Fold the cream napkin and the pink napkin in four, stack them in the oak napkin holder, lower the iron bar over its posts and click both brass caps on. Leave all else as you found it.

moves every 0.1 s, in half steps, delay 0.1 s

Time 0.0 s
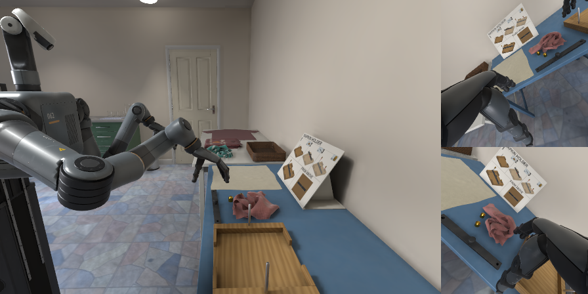C514 R490577440500600500598500520096t517487622i529606624m506607625r482607621e432542351 L426567518500600500402500481096t517513622i529394623m506393625r482393621e357587485

hold
B501500504
B502500515
B505500530
R500500504 L498502504 B507500546
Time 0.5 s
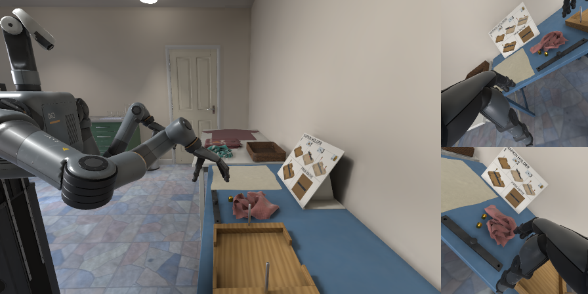C514 R490577444500600500597500522096t517487622i529606624m506607625r482607621e434542353 L424566520500600500402500478096t517513622i529394623m506393625r482393621e357587485

B509500558
R499500506 B510501567
B511501572
L497498500 B512501574
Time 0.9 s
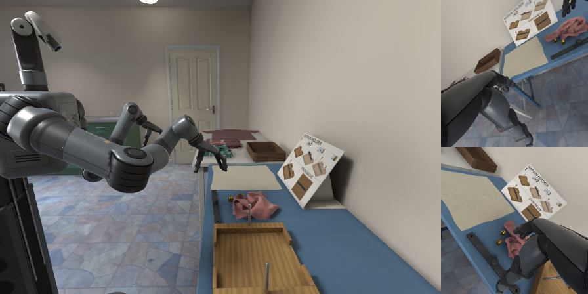C514 R488577472500600500592500539096t517487622i529606624m506607625r482607621e447542370 L409567535500600500408499461096t517513622i529394623m506393625r482393621e350587488

R500500500 B512501573
B511501571
B510501564
B509501554
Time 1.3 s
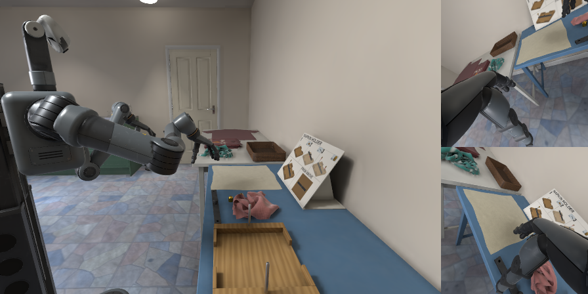C514 R479578505500600499582501558096t517487622i529606624m506607625r482607621e460542397 L388567550500600499418499443096t517513622i529394623m506393625r482393621e340587491

L500500497 B507500541
R502500496 L503500498 B504500527
B502500512
R503498493 L502498496 B505500501
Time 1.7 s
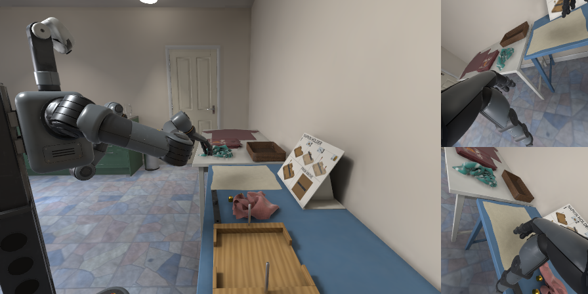C514 R471578521500600499575501566096t517487622i529606624m506607625r482607621e466542414 L376567556500600499425500434096t517513622i529394623m506393625r482393621e334587492

B514500497
B526500495
B537500494
B547500492
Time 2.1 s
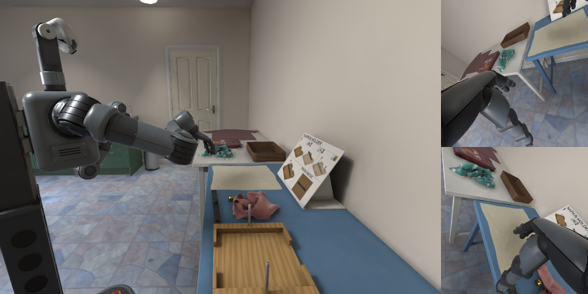C514 R477577524500600500575500566096t517487622i529606624m506607625r482607621e470542418 L382566559500600500425500434096t517513622i529394623m506393625r482393621e338587495

L505502504 B555500492
B561500491
B564499491
B566499490
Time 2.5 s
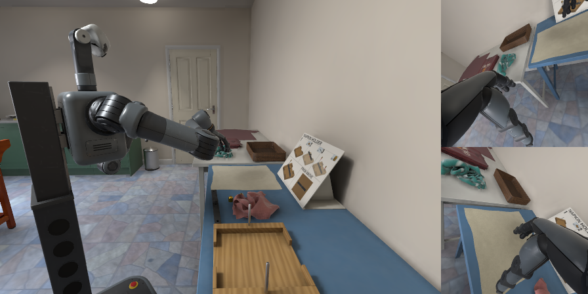C514 R497577537500600500577500564096t517487622i529606624m506607625r482607621e487542430 L404566575500600499423500436096t517513622i529394623m506393625r482393621e357587510

B566499492
B564500493
B559500493
B552500493
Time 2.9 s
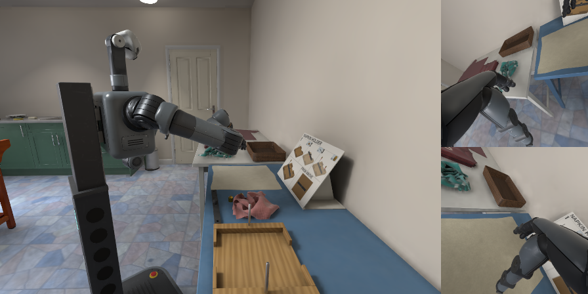C514 R522578552500600499578501562096t517487622i529606624m506607625r482607621e508542444 L429567592500600499422499438096t517513622i529394623m506393625r482393621e380587529

B543500493
B533500495
B522500497
B510500498
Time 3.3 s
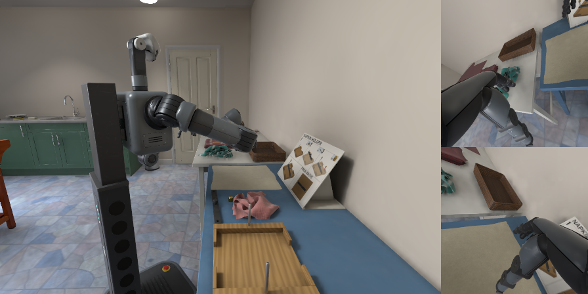C514 R537578561500600499579501561096t517487622i529606623m506607625r482607621e523542454 L445567602500600499420499439096t517513622i529394623m506393625r482393621e396587541

B502500495
R495496497 B498500486
B497500474
L504500499 B497500461
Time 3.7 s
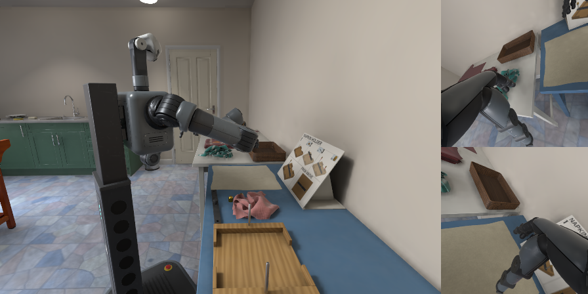C514 R539577557500600499581500559096t517487622i529606623m506607625r482607621e524542454 L448566601500600499419500442096t517513622i529394623m506393625r482393621e399587542

R505502496 B497500450
B496500440
B495500432
L500498497 B494500427
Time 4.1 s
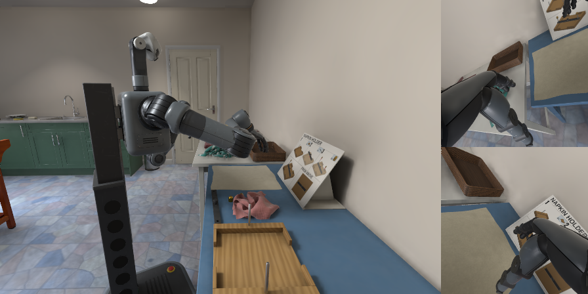C514 R549578535500600499589501546096t517487622i529606623m506607625r482607621e518542436 L466567593500600499411499455096t517513622i529394623m506393625r482393621e407587542

R500498497 B494500423
B494500421
B494500421
B494500423
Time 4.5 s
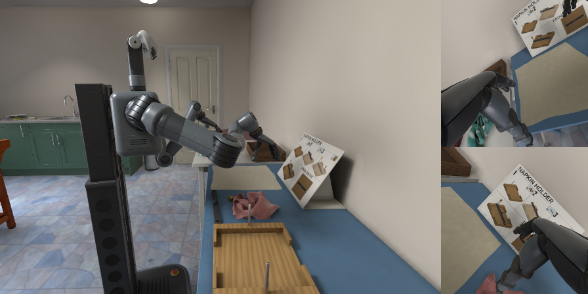C514 R556577499500600500597500524096t517487622i529606623m506607625r482607621e504542411 L489567575500600499403499476096t517513622i529394623m506393625r482393621e420587539

B495500428
B495500434
R499500502 B496500443
L499500502 B496500453
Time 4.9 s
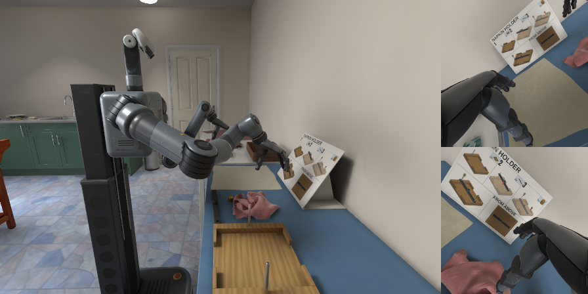C514 R556577467500600500600500504096t517487622i529606623m506607625r482607621e486542391 L505566554499600500400499497096t517513622i529394623m506393625r482393621e431587534

R499500504 B497500464
L497500503 B498500476
R501498504 B499500489
R501500504 L499502504
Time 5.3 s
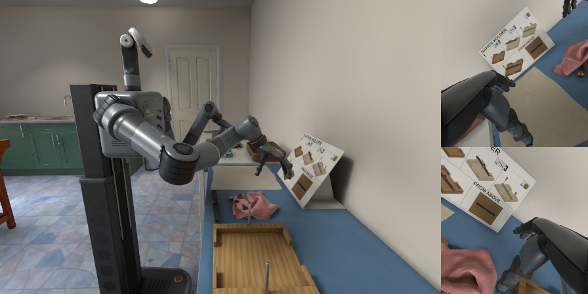C514 R553577452500600500600500494096t517487622i529606623m506607625r482607621e474542382 L511566544500600500400500507096t517513622i529394623m506393625r482393621e436587530

hold
hold
hold
hold
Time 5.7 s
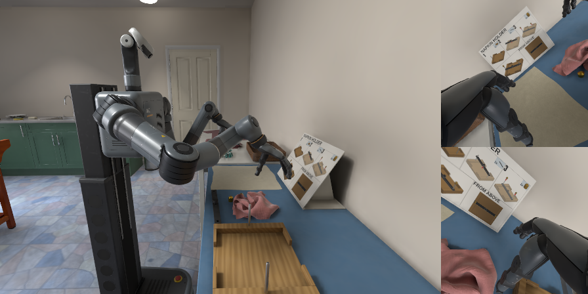C514 R553577453500600500600500494096t517487622i529606623m506607625r482607621e474542382 L511567545500600500400500507096t517513622i529394623m506393625r482393621e436587530

hold
hold
R500502500 L500502500
R500512500e500512500 L500512500e500512500
R500526500e500528500 L500526500e502528500
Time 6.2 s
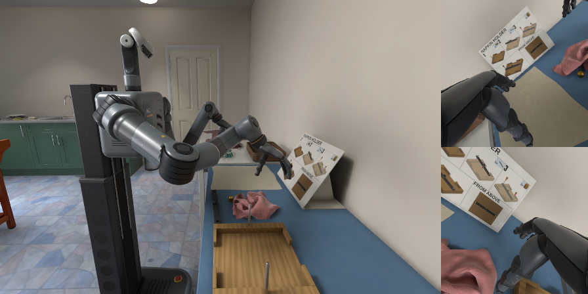C514 R553578453500600500600500494096t517487622i529606623m506607625r482607621e474542382 L511567544500600500400500507096t517513622i529394623m506393625r482393621e436587530

R500542500e500540500 L500542500e498540500
R500552500e498546500 L500552500e490544498
R500550500e498546500 L500550500e492544499
R500544500e500544500 L500544500e498542500
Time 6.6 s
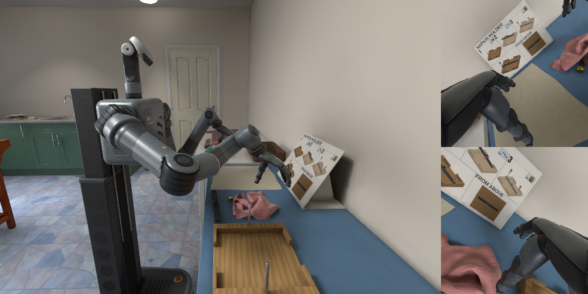C514 R553588453499600500600500494096t517487622i529606623m506607625r482607621e474549382 L511577544499600500400499507096t517513622i529394623m506393625r482393621e434594530

R500540500e500542500 L500540500e502542500
R500540500e500542500 L500540500e502542500
R500540500e500542500 L500540500e502542500
R500534500e502538500 L500532500e508540501
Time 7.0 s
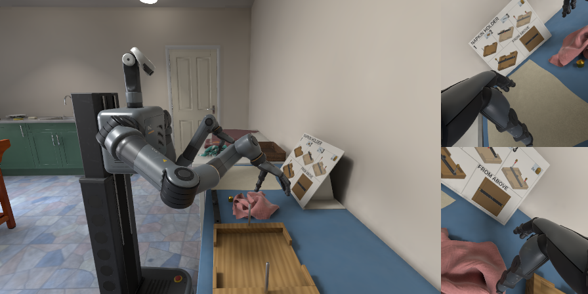C514 R553596453500600500600500494096t517487622i529606623m506607625r482607621e474559382 L511586544499600500400500507096t517513622i529394623m506393625r482393621e434603530

R498520500e502526498 L500518500e514530503
hold
R500498500
hold
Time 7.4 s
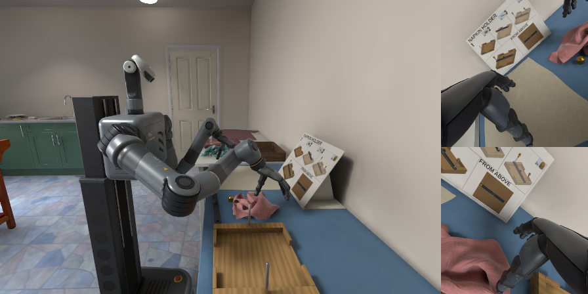C514 R553600453500600500600500494096t517487622i529606623m506607625r482607621e474564382 L511589544500600500400500506096t517513622i529394623m506393625r482393621e436610530

hold
hold
E491497
E470490
E450483
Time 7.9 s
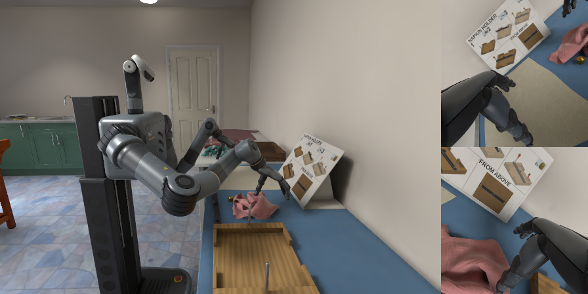C514 R553600453500600500600500494096t517487622i529606623m506607625r482607621e474564382 L511589544500600500400500507096t517513622i529394623m506393625r482393621e436609530

E446481
E461486
hold
hold
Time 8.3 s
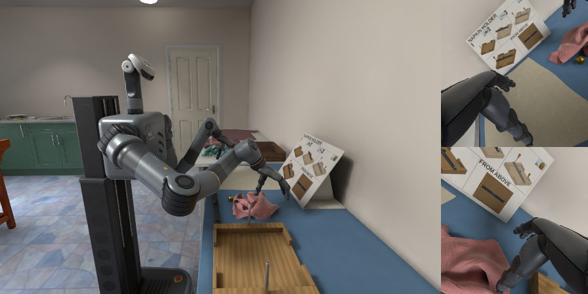C514 R553600453500600500600500494096t517487622i529606623m506607625r482607621e474564382 L511589544500600500400500507096t517513622i529394623m506393625r482393621e436609530

hold
hold
hold
hold
R485486523500490500500t500503501i500497501m500497500r500497500 L504506498500508500500t500497501i500503501m500503500r500503500e494500508
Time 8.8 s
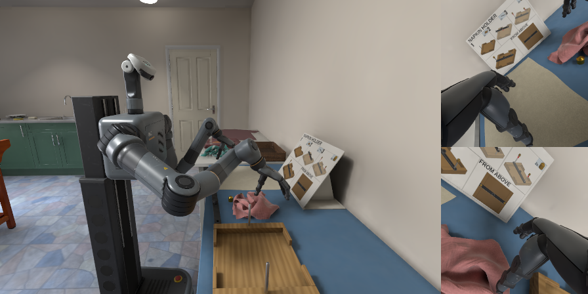C514 R553600453500600500600500494096t517487622i529606623m506607625r482607621e474564382 L511589544500600500400500507096t517513622i529394623m506393625r482393621e436609530

R470470548500480500500t500508502i499492501m500491500r501491500 L508512496500516500500t500492502i499508501m500509500r501509500e491500518
R458462572500472500500t500511502i499489501m500488500r501488500 L514514495500522500500t500489501i499511501m500512500r501512500e492500532
R448466585500468500500t500511501i499488500m500488500r501489500 L518512495500526500500t500489501i499512500m500512500r501512500e496498544
R445480591500464500500t500511500i499489500m500488500r501488500 L522508497500530498500t500488500i499511500m500512500r501512500e503494550
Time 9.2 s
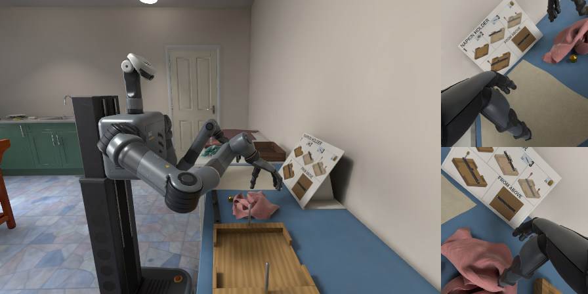C514 R546594464500600500600500510083t517496624i528596625m506597625r483597621e476563383 L513591543499600500402499519083t517503624i528404625m506403625r483403621e435609534

R445494593500462500500t500509499i499488500m500488500r501488500 L526504499500530498500t500489500i499512500m500512500r501512500e509492552
R443500593500462500500t500510500i499489500m500488500r501488500 L530500500500530498500t500489500i499511500m500512500r501511500e515486553
R443500595500464500500t500504500i500496500m500495500r500495500 L534500502498530500500t500496500i500505500m500505500r500505500e519482555
R443500597500464502500t500504500i500497500m500496500r500496500 L536500506498530500500t500497500i500503500m500504500r500504500e521478555
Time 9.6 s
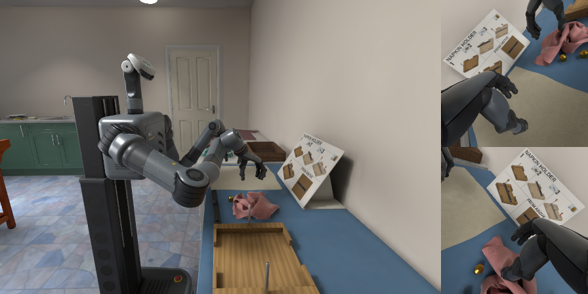C514 R534592484500600499593500537057t517508624i527582625m506583625r484582621e480563390 L519592543500600500409500541056t517491624i527418625m506418625r484417621e437608545

R443500595500462502500t500503500 L538500506500530500500t500497500e525476555
R443500595502462500500t500503500 L542500508500530498500e527472555
R443500595502464500500i500498500 L547500510500530498500i500503500m500501500e531468554
R443500595502464500500t500509499i500494499m500497499 L555500513500530500500t500491499i500506499m500503499e533458558
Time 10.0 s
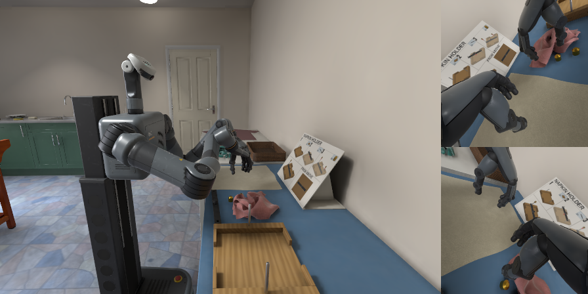C514 R522593505500600499580500561052t517511624i527580625m506580625r484580621e484563401 L528592545500600500420500560051t517488624i527420625m506420625r484420621e442602557

R443500595500464500500t500502500i500499500m500499500 L561500517500528500500t500498500i500501500m500501500e539450558
R443500595500464500500i500501500 L569500522500528498500t500501500i500498500m500499500e550450541
R443498595502464500500m500501500 L573500526500528498500
R443500593502462500500m500501500 L577500526500530498500m500499500
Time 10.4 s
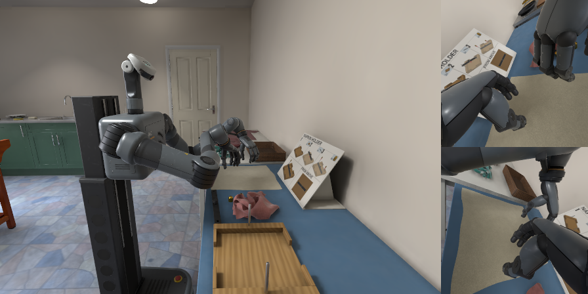C514 R510592526500600499560501580048t517515624i526579625m506579625r484580621e487561415 L541592549499600500435499576048t517485624i526421625m506420624r484420621e452592568

R445502591502462500500i500501500 L579502526500530498500
R447510589500464500500 L579510526500528498500
R448522585500466500500 L575522526500528500500
R452546577502470500500e489490561 L569548524500526500500e558436495
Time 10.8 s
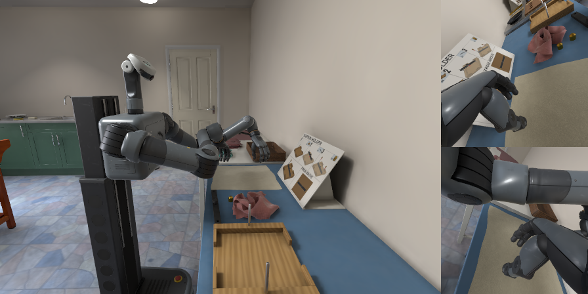C514 R500593543500600499539501592049t517514624i527580625m506580624r484580621e486559431 L556593553500600500451500587050t517487624i527420625m506420624r484420621e467580568

R459566566502474500500e493474552 L563568523502522498500e552438491
R470566548502480500500e496470542 L551566519502516498500e547448478
R480550533502486500500e496478530 L535552512502510498500
R491528514e497490516 L516530503
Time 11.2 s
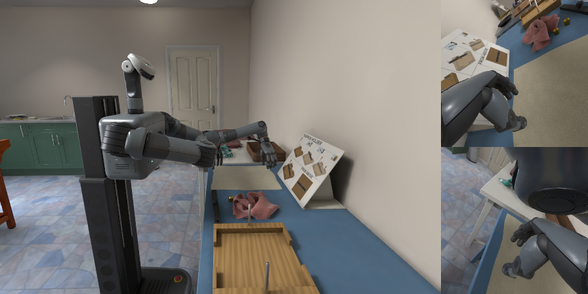C514 R491606558500600499519501598049t517514624i527580625m506580624r484580621e485554444 L571606559499600499467501594050t517487624i527420625m506420624r484420621e479567565

hold
R500500498500500500500 L500500500500502500500
hold
L500500498500500500500
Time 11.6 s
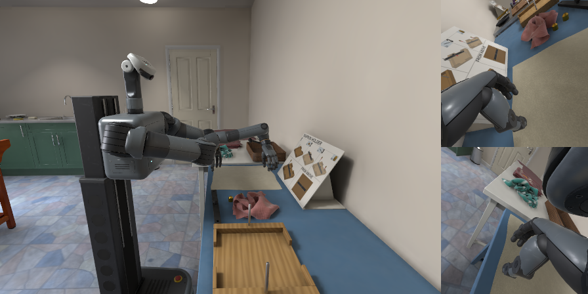C514 R490609559500600499517500598049t517514624i527580625m506580624r484580621e484553446 L572609559500600500468500595050t517487624i527420625m506420624r484420621e482564563

L500500498
hold
R500502500 L502502500
R512518499502498500500e502494502 L512518499
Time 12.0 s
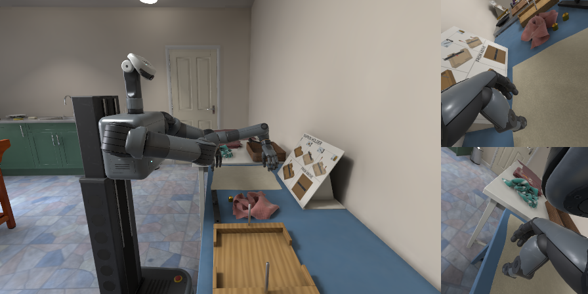C514 R490609559500600500517500598049t517514624i527580625m506580624r484580621e484553446 L572609559500600500468500595050t517487624i527420625m506420624r484420621e482564563

R524534501502494500500e502486504 L520534497498498500500
R522540499e500486508 L516540497
R510536499502498500500e500484508 L508538500
R500532500e501482510 L500532500
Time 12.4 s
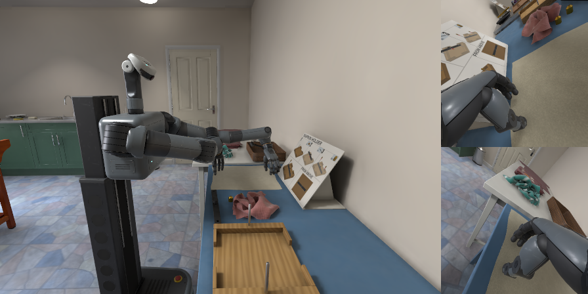C514 R494615559500600500515500599049t517514624i527580625m506580624r484580621e484551447 L575615559500600499467501594050t517487624i527420625m506420624r484420621e487560558

R498528500e499486510 L498528500
R500518500e498492508 L500518500
hold
R502514500
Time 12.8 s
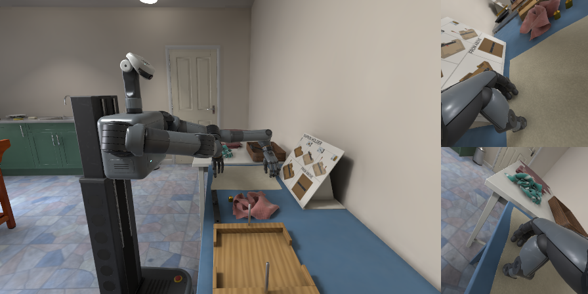C514 R493619559501600501515499599049t516514624i527580625m506580624r484580621e484547449 L575619558500600499467501594050t517487624i527421625m506420624r484420621e489557555

Lt500499500
Rt501503500i500497500m500497500r500497500 Lt500497500i500503500m500502500r500503500
Rt501505500i500495500m500495500r500495500 Lt500495500i500505500m500505500r500505500
hold
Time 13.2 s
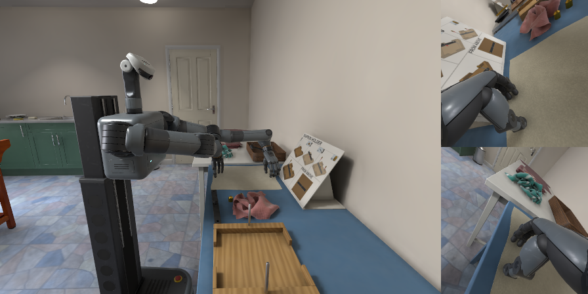C514 R493619559501600500515500599048t516514623i526579625m506579624r485579621e484547449 L575619558500600499467501594050t517487624i526421625m506421624r485421621e489557555

Ri500495500m500495500r500495500 Li500505500m500504500r500505500
Rt501505500i500495500m500495500r500495500 Li500505500m500504500r500505500
Ri500495500m500495500r500495500 Lt500495500m500504500r500505500
Rt501500500i500495500m500495500r500495500 Lt500499500i500505500m500504500r500505500
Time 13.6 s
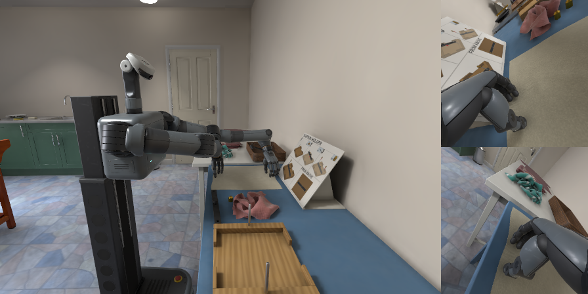C514 R493619559501600500515499599041t516515623i526573625m506572624r485572621e484547449 L575619558500600499467501594044t517487624i526426625m506426624r485428621e489557555

Ri500495500m500495500r500495500 Lm500504500r500505500
Ri500495500m500495500r500495500 Li500505500m500504500r500505500
Ri500495500m500495500r500495500 Li500505500m500504500r500505500
Ri499495500m500495500r500495500 Lm500504500r500505500
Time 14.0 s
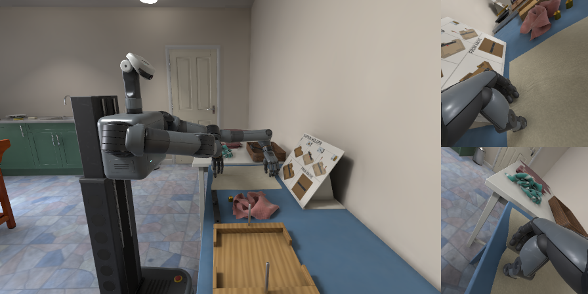C514 R493619559501600501515499599037t516514623i525569625m506566624r486566621e484547449 L575619558500600499467501594041t517487624i526429625m506431624r486434621e489557555

Ri499494500m500495500r500494500 Li500505500m500504500r500505500
Ri499494500m500495500r500494500 Li500505500m500504500r500505500
Ri499494500m500495500r501494500 L500514504500500500500i500505500m500504500r500505500
Ri499494499m500495500r501494500 Li500505500m500504500r500505500
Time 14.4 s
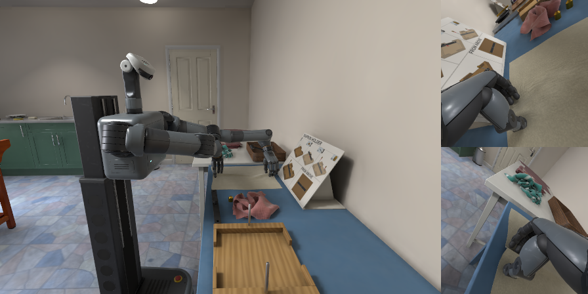C514 R493619560501600501515499599031t516514623i525563625m506560625r486559621e484547449 L575619558500600499467501594036t517488624i525433625m506436624r486440621e489557555

Ri499493499m500495500r501494500 Li499505500m500504500r500505500
Ri499494500m500495500r501494500 Li499505500m500504500r500506500
Rm500495500r501494500 Li499506500m500505500r501506500
Ri500495500m500495500r500494499 Li499506500m500505500r501506500
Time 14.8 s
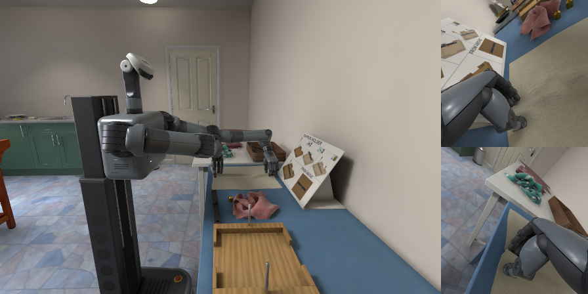C514 R493619559501600501515499599024t516514623i524556625m506554625r487552621e484547449 L575619558501600499467502594031t517487624i525438625m506441624r487446621e489557555

Ri499494500m500495500 L498516504i500501500m500505500r500505500
Ri499494499m500495500 Lm500505500
Rt501508500m500499500 Lm500505500
Rt502520498i499493497m500497498 Lm500505500
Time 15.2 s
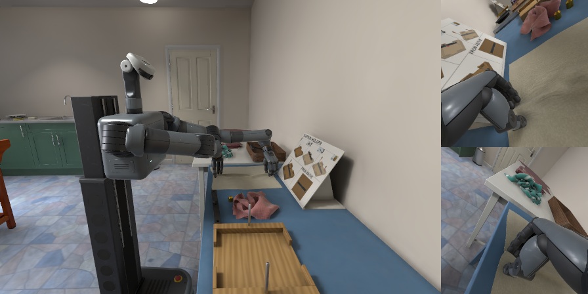C514 R493619560501600501515499599018t516514623i524550625m506548625r487547621e484547449 L575619558501600498467502594026t517486624i525440625m506447625r487452621e489558556

Rt503532493i499488494m500494496 Lm500505500
Rt504539488i499484492m500491495 Lt501482498i499507498m500502498r500498500
Ri499486493m500492496 Lt502469493i499514495m500505496r500499500
Ri499486493 Lt503460488i498519492m500507495
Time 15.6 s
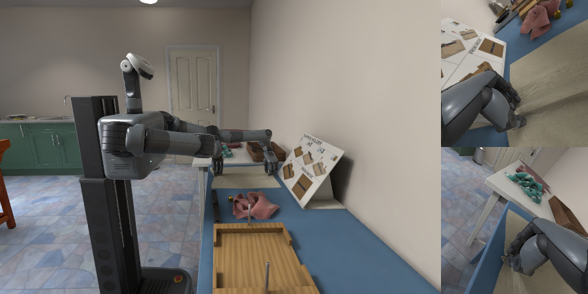C514 R493619559501600501515499599000t517531621i523545622m506545622r487547621e484547449 L575619559501600499467501594018t517482623i524444624m506452624r487451621e489558556

Rt503526490i499485492 Lt503468489m500508497r500502500
Rt503527490 Lt502477492i499510496
Lt503477491i499512495m500508497
Rt503527490 Lt503476491i499513495
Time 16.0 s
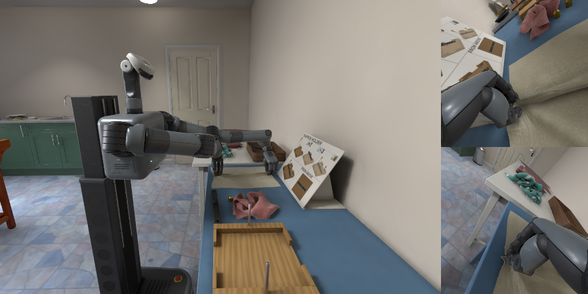C514 R493619559501600501514499599000t517531622i523545623m506545623r487547621e484547449 L575619559501600499467501594000t517466621i524450622m506454623r487452621e488558556

Rt503528489 Lt503475490i499514494
Lt503474490i499515494
Lt503473489
Li499515494
Lt503472489i499516493e500502506
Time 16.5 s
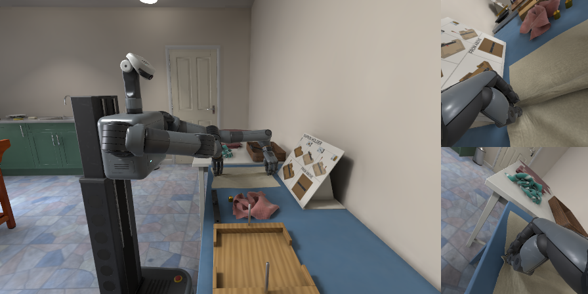C514 R493619559501600501514499599000t517532622i523545623m506545623r487547621e484547449 L575619559501600499467501594000t517467622i524452623m506455623r487453621e488558556

hold
R502494500498500502500 L502496502t503471488e491504518
R502470500 L502474502502500502500i499517492e481508527
R502446502e510464495 L502448500t503471488
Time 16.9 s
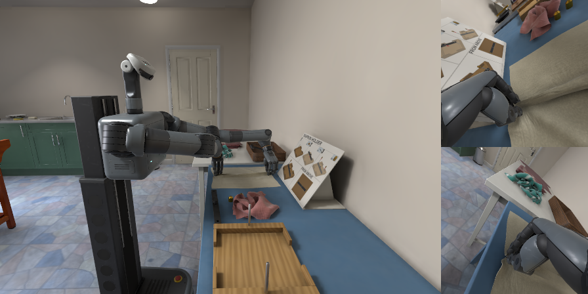C514 R494618559500600500515500599000t516533622i523545623m506546624r487547621e484547449 L575618559500600499467501594000t517466623i524452624m506455623r487453621e488558558

R496430498e510438497 L500430498
R492432498e506436500 L500430498
R494444498498500500500e502448502 L504442498t504470487
R496468500e502470500 L504468500
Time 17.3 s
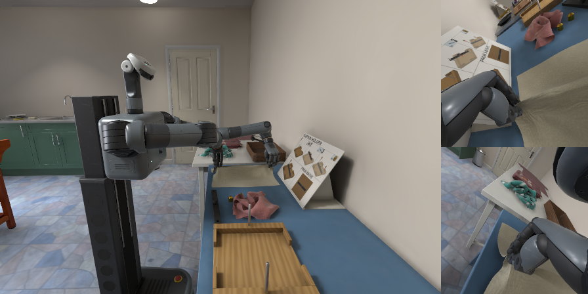C514 R493604559500600500515500599000t516534621i523545623m506546624r487547621e486536448 L575604558500600500467500594000t517466623i524452624m506455624r487453621e486557562

Re500486500 L504488502
hold
hold
hold
